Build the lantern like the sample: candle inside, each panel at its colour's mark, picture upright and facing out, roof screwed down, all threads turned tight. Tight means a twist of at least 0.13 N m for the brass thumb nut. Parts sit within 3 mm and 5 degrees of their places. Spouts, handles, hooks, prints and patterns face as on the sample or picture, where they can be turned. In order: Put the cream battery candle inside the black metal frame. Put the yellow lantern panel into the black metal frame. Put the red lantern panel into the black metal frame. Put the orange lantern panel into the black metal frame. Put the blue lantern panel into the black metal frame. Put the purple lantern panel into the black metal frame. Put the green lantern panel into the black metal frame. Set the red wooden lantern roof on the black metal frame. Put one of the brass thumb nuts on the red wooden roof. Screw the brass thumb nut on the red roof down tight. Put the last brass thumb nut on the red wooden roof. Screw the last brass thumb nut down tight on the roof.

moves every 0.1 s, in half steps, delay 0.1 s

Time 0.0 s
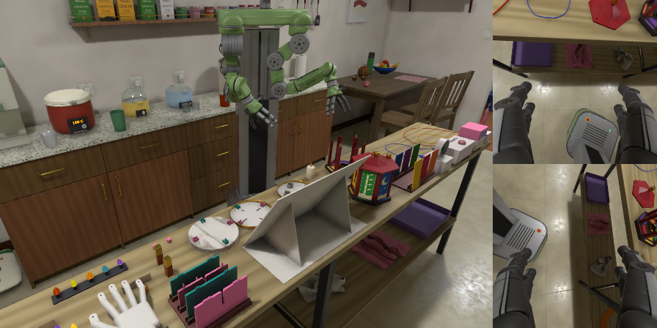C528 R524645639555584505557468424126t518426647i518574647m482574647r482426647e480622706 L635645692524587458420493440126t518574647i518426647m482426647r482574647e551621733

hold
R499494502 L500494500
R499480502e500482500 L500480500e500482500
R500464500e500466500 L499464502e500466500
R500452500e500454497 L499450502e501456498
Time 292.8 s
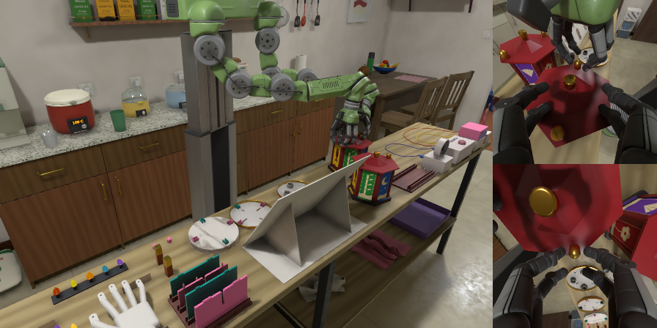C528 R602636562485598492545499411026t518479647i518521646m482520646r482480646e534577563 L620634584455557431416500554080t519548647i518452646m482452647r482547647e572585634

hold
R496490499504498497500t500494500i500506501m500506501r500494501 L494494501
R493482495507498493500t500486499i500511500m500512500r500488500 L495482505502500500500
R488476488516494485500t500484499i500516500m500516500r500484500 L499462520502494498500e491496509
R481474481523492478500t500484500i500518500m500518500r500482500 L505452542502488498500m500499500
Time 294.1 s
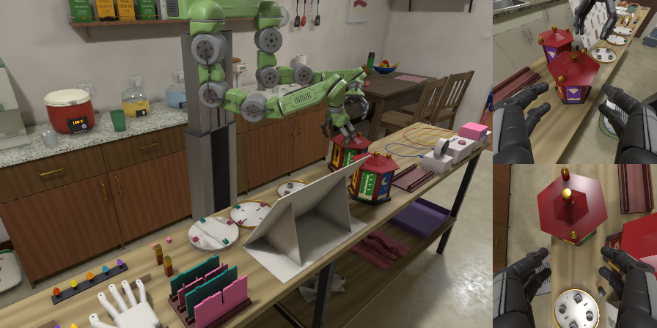C528 R595626553532587538565509425079t518452646i518548647m482548647r482453647e503598548 L628622615479557421403499526080t519548647i518452646m482452647r482548647e566580648

R475488474528490461500 L496498503
R478490475526490461500 L496498501
R483492481521492466500
R488494486516496473500
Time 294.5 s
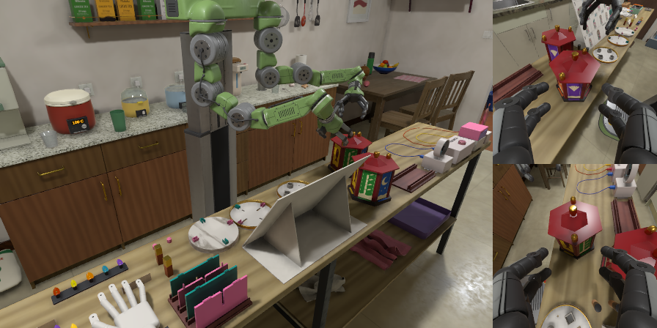C528 R592623548550566555572503431079t518452646i518548647m482548647r482453647e492604545 L628622616479557421403500525080t519548647i518452646m482452647r482548647e566580648

R491496491510498484500
R493500495505498493500
hold
hold
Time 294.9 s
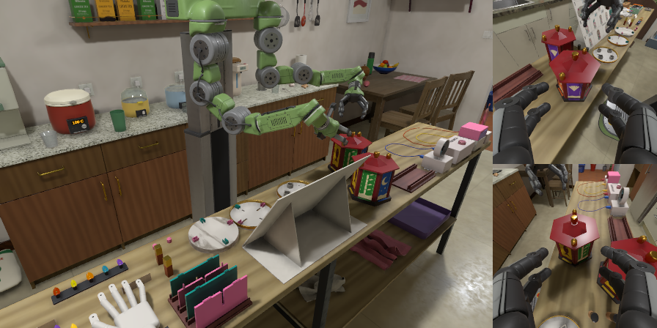C528 R590622546555557560574500432079t518452646i518548647m482548647r482453647e490606545 L628622616479557421403500525080t519548647i518452646m482452647r482548647e566580648

hold
hold
hold
hold
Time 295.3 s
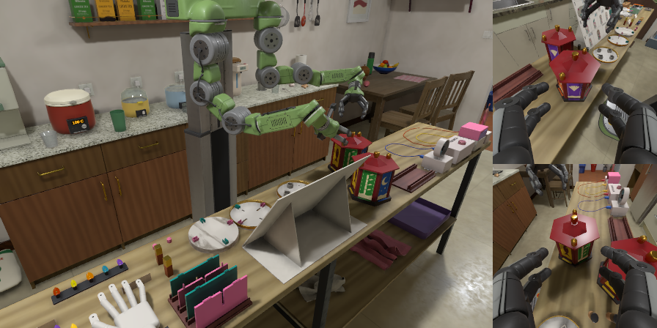C528 R590623546555558560574500432079t518452646i518548647m482548647r482453647e490606545 L628622616479557421403500525080t519548647i518452646m482452647r482548647e566580648

hold
hold
hold
hold
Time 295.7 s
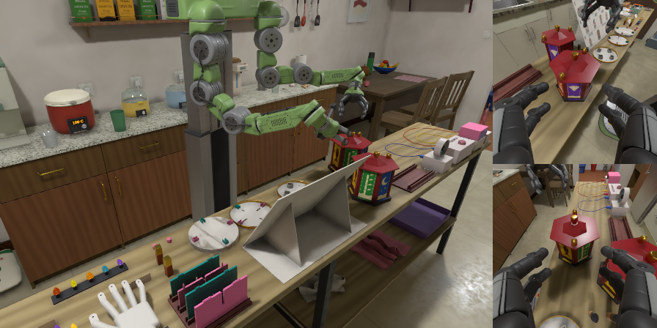C528 R590623546555558560574500432079t518452646i518548647m482548647r482453646e490606545 L628622616479557421403500525080t519548647i518452646m482452647r482548647e566580648

done
